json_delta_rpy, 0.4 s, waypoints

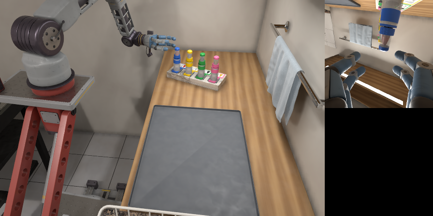R 685 -373 189, -29 -96 5, 94 -29 -18, 71, tips 19 -45 146, 18 41 146, -18 39 147, -18 -39 146. Base. Camera -582 -596 739, 78 17 -60, 20 -98 -1

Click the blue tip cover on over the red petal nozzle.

{"arm": {"position": {"x": 4.8, "y": 64.0, "z": 31.2}, "rotation": {"roll": -0.1, "pitch": 2.8, "yaw": -1.1}, "grip": 0.57, "thumb": {"thumb_x": 0.0, "thumb_y": 1.2, "thumb_z": 0.0}, "index": {"index_x": 0.0, "index_y": 1.8, "index_z": 0.0}, "middle": {"middle_x": 0.0, "middle_y": 3.9, "middle_z": 0.0}, "ring": {"ring_x": 0.0, "ring_y": -4.0, "ring_z": -0.1}}, "base": {"forward": 0.1, "left": 0.0, "turn_left": 0.0}}
